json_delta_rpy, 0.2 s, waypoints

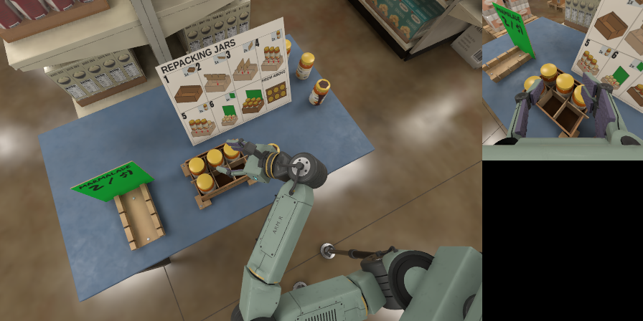R 743 28 175, 78 22 -58, 27 -96 0, 68. Base. Camera 563 184 823, 21 -25 -94, -76 -65 0

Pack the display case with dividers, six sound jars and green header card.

{"arm": {"position": {"x": -33.1, "y": -146.3, "z": 10.0}, "rotation": {"roll": 0.3, "pitch": -0.1, "yaw": -9.3}}, "base": {"forward": 0.0, "left": -0.5, "turn_left": 0.0}}
